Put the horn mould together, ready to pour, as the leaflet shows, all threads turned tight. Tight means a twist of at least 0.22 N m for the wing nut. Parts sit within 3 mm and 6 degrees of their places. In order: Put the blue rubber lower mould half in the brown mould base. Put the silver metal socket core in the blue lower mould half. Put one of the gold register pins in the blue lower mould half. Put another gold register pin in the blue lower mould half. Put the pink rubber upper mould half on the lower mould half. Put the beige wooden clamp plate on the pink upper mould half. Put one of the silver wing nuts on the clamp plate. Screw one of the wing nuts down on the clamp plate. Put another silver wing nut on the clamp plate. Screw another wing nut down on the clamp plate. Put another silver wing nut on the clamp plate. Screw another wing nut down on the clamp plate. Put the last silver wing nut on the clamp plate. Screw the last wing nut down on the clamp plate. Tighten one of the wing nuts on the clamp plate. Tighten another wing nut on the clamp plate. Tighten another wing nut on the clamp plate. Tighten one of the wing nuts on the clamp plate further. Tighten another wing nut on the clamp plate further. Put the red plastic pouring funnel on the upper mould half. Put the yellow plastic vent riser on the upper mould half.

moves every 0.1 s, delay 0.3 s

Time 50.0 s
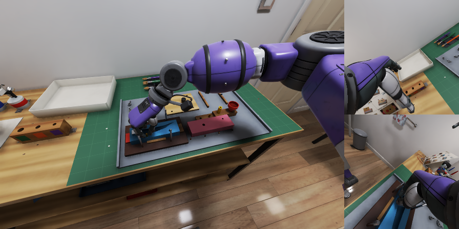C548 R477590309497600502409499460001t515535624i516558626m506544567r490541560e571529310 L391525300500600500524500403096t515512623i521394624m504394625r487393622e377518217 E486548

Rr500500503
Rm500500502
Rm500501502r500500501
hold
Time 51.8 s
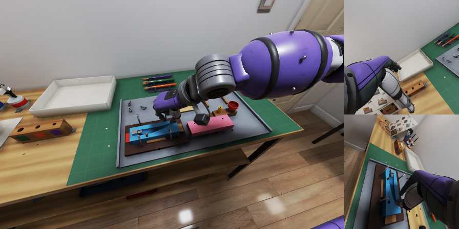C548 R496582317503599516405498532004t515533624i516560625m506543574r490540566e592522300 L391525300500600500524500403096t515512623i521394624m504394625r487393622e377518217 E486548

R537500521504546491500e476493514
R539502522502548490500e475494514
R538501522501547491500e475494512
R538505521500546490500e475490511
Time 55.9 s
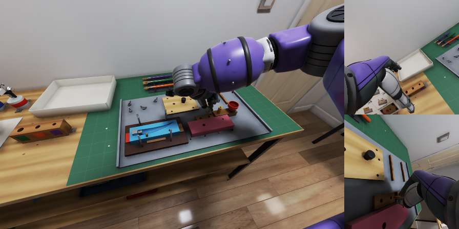C548 R539591338542588479551496586000t515538624i516556626m506544566r490541559e572519309 L391525300500600500524500403096t515512623i521394624m504394625r487393622e377518217 E486548

R458493477499507499500i500494498m500500501e451481503
R457494477500508500500i500495499e452487501
R458495477500508500500t501506498i501494498m500501500e453488497
R458495477500508500500t500507498i501493498m500501499r500501499e453489494
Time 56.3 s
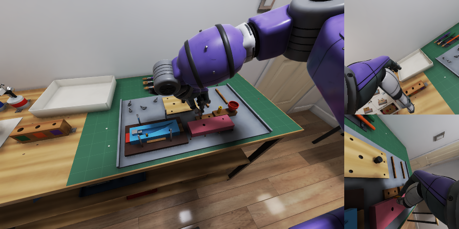C548 R525587331541588476558496581000t515538624i516556626m506544566r490541559e560512311 L391525300500600500524500403096t515512623i521394624m504394625r487393622e377518217 E486548

R459494478500508500500t501508498i502491497m500501498e460497494
R464496481500506501500t501509497m500500497r500501498e467502495
R476504486499504501500t501510497i501490496e479508498
R487506493t501511497i501489496m500500498r500501498e487507499
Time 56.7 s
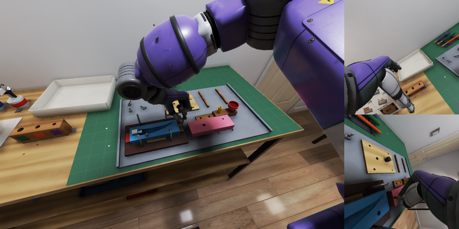C548 R507585321538588472567495574000t515538624i516556626m506545566r490542558e539507310 L391525300500600500524500403096t515512623i521394624m504394625r487393622e377518217 E486548

R496505497500501500500t501507498i501493497e496504500
Ri501497499r499500500
R500500500t501505498i501496498r500500501
Rt500502501i500499501m500499511r500497510
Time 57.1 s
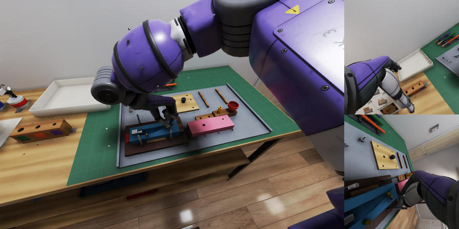C548 R497586315536588469571496570000t515541623i517552624m506545563r490543556e528509308 L391525300500600500524500403096t515512623i521394624m504394625r487393622e377518217 E486548

hold
hold
R498495500498500499500t500502499i500499499
R495491500495499497500t500499499i499501499
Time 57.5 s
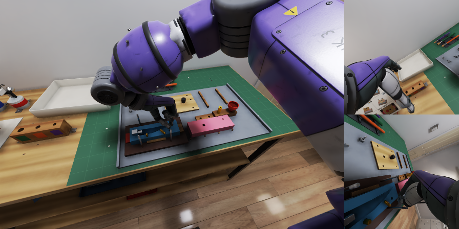C548 R497586315536588469571496570000t515541624i517553625m506543569r490541561e528509309 L391525300500600500524500403096t515512623i521394624m504394625r487393622e377518217 E486548

R491493500492498494500t500493500i499506500
R487498500490498492500t500489500i499510500
R486500501490497492500t500489500i499510500
R487501500490497492500e471506490
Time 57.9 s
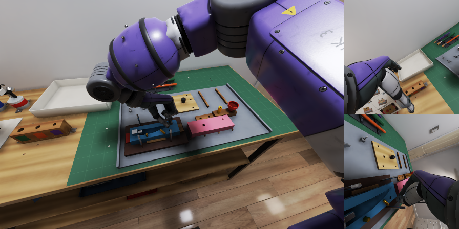C548 R496583315539585465571497571000t515541624i516554625m506544574r490540566e527509308 L391525300500600500524500403096t515512623i521394624m504394625r487393622e377518217 E486548

R489504500491498493500e472505489
R492506500494498495500e480507492
R496505500
R499502500
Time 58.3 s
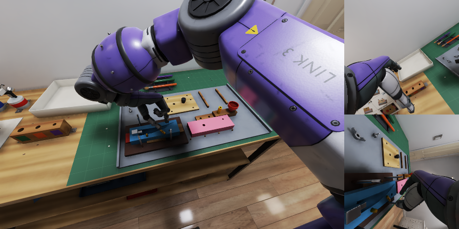C548 R490583315550574454568500574010t515529624i515564625m506544574r490540566e516513305 L391525300500600500524500403096t515512623i521394624m504394625r487393622e377518217 E486548

hold
hold
R500508500500501500500
R500515500
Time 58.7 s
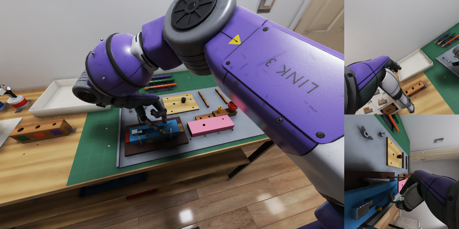C548 R489584315553570452567500575011t515529624i515565625m506544574r490540566e511515303 L391525300500600500524500403096t515512623i521394624m504394625r487393622e377518217 E486548

R500518500e500515502
R500515500e501516503
R501509500
hold
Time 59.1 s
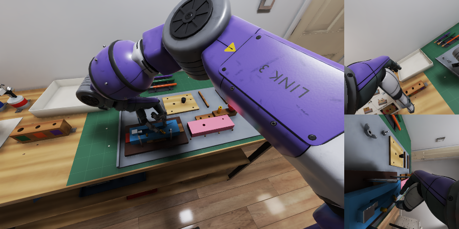C548 R489589315553570452567500574011t515529624i515565625m506544574r490540566e510517303 L391525300500600500524500403096t515512623i521394624m504394625r487393622e377518217 E486548

R500501500
hold
Rt500503500i500499500
Rt500505500i500497500
hold
Rt501499500i501496500
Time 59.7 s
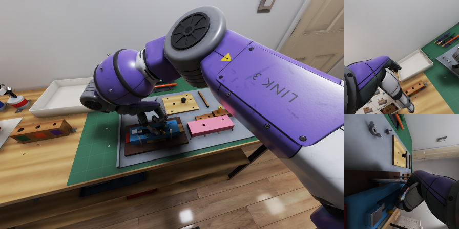C548 R489592315553570452567500574011t515529624i515564625m506544574r490540566e511522304 L391525300500600500524500403096t515512623i521394624m504394625r487393622e377518217 E486548

Ri501496500
Ri501495500
Ri500494500
Ri501493500
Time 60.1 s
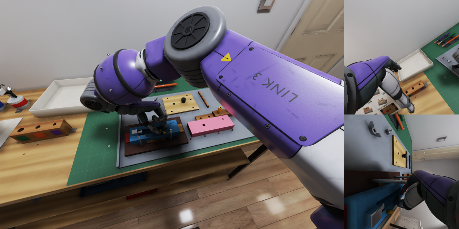C548 R489592315553570452567500574007t515532624i515563625m506544574r490540566e511522304 L391525300500600500524500403096t515512623i521394624m504394625r487393622e377518217 E486548

Ri501492499
Ri501491499
Rt500501500
Rt501506499i502489497m500500499r500500499
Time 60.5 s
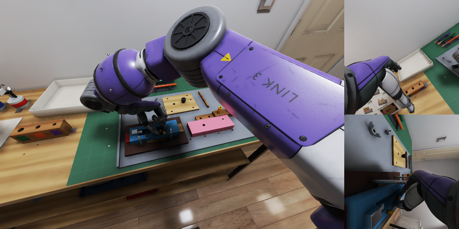C548 R489592315553570452567500574008t515529624i515561627m506544574r490540566e511522304 L391525300500600500524500403096t515512623i521394624m504394625r487393622e377518217 E486548

Rt501512498i503485495m500500497r500500497
Rt501513497i503484494
Rm500500497r500500497
Ri502487496m500500497r500500497
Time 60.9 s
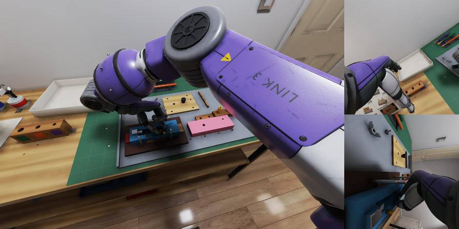C548 R489592315553570452567500574002t516532624i516555626m506544574r490540565e511522304 L391525300500600500524500403096t515512623i521394624m504394625r487393622e377518217 E486548

Ri502489496m500500497
Rm500500497r500500497
Rm500500497r500501497
hold
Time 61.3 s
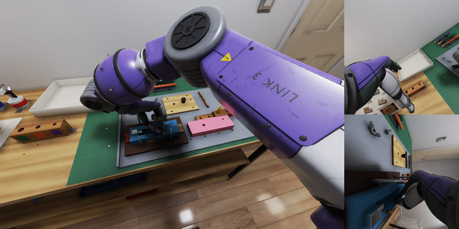C548 R489592315553570452567500574000t515537623i517552626m506544570r490540561e511522304 L391525300500600500524500403096t515512623i521394624m504394625r487393622e377518217 E486548

Rt502507498m500500497r500501498
Rt502505498i501492497
Rt500502499i500497499m500500501r500499500
Rt500499500i500501500r500499501
Rt500499500
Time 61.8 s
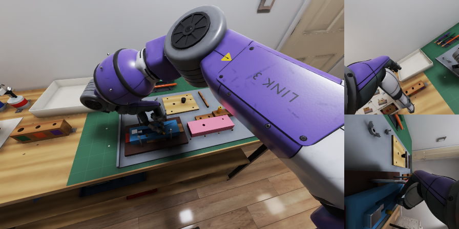C548 R489592315553570452567500574000t515537623i517552625m506544565r490541558e511522304 L391525300500600500524500403096t515512623i521394624m504394625r487393622e377518217 E486548

Rt500498500i500502500
Rt500498500i500503500
Rt500494500i499508500m500500501r500500501
Rt501492501i499514500m500499503r500500504
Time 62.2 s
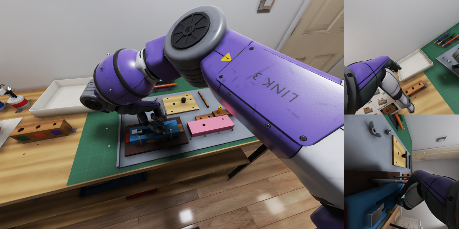C548 R489592315553570452567500574000t514535623i517553625m506544567r490541558e511522304 L391525300500600500524500403096t515512623i521394624m504394625r487393622e377518217 E486548

Rt501494501i499515500m500499505r500500505
Rt500498501i498515500m500500505r500500505
R500499500t500501500i498511500m500500503r500500504
R500493500i499507501m500500502
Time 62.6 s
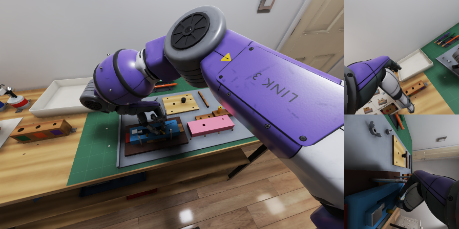C548 R489592315553570452567500574008t515529624i516559624m506544569r490540561e511522304 L391525300500600500524500403096t515512623i521394624m504394625r487393622e377518217 E486548

R500486500t500501500i500498501m500500502e500486498
R500483500i500494501e499482497
R500484500i500493500e500485497
R500490500
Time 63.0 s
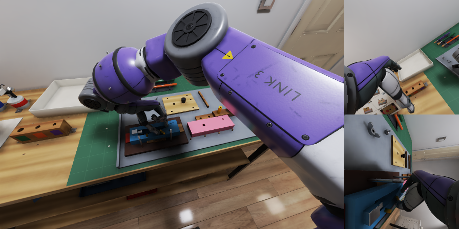C548 R489590315553570452567500574014t515529624i514573625m507543573r490540565e511521304 L391525300500600500524500403096t515512623i521394624m504394625r487393622e377518217 E486548

hold
hold
Ri500499500
R500502500
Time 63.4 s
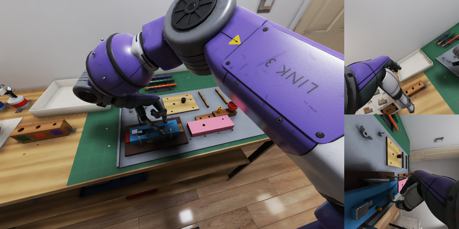C548 R489585315553570452567500574011t515529624i515566625m507543574r490540566e511515303 L391525300500600500524500403096t515512623i521394624m504394625r487393622e377518217 E486548

R500508499
R499515499500499500500e498514502
R499517499e499518503
R499515500
R500509500
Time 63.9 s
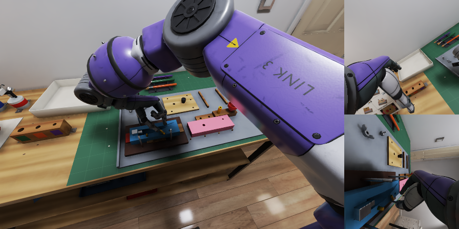C548 R489587315553570452567500574010t515529624i515565625m507543574r490540566e511516303 L391525300500600500524500403096t515512623i521394624m504394625r487393622e377518217 E486548

hold
hold
R500501500t500502500i500498500
Rt500505500i500495500
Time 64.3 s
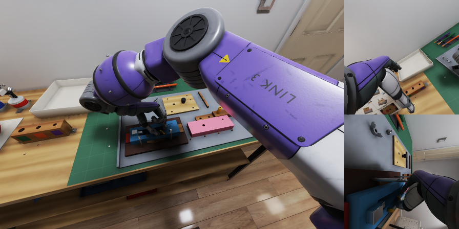C548 R489592315553570452567500575010t515529624i515565625m507543574r490540566e510522304 L391526301500600500524500403096t515512623i521394624m504394625r487393622e377518217 E486548

Ri501495500
Rt500499500i501494500
Rt501498500i501493500
Ri501492500
Rt500499500i501491499
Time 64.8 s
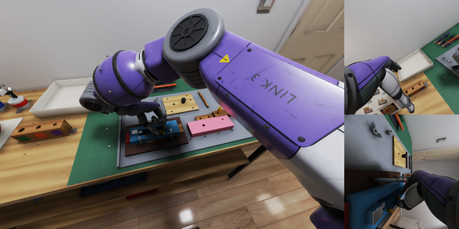C548 R489592315553570453567500575006t515532624i515564626m507543574r490540566e510522304 L391526301500600500524500403096t515512623i521394624m504394625r487393622e377518217 E486548

Ri502489499
Rt500505499i502490497
Rt500510498i502486496m500500498r500500498
Rt501514497i503483494m500500497r500500497
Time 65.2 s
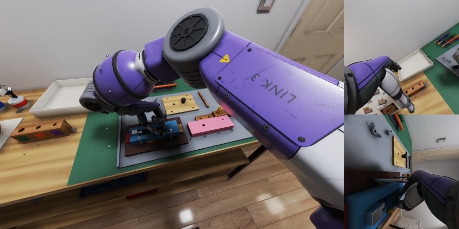C548 R489592315553570453567500575007t515530625i515561627m507543574r490540566e510522304 L391526301500600500524500403096t515512623i521394624m504394625r487393622e377518217 E486548

Rt501510497i502487495m500500497
Ri502488496m500500497r500500497
Rt501507498m500500497r500500497
Rm500500497
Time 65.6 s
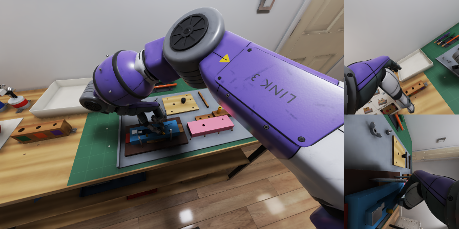C548 R489592315553570453567500575000t515537623i516553626m507544573r490540564e510522304 L391526301500600500524500403096t515512623i521394624m504394625r487393622e377518217 E486548

Rt502507498m500500497r500501497
Rm500500497
Rt502505499i502492497r500500498
Rt501502500i501497499m500500501r500499501
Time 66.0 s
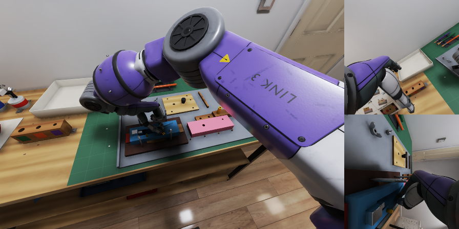C548 R489592315553570453567500575000t514538623i516552626m507544569r490540560e510522304 L391526301500600500524500403096t515512623i521394624m504394625r487393622e377518217 E486548

Rt500499500i500501500m500500502r500499502
Rt500499500i499501500
Rt500498500i499502500
Rt500497500i500503500
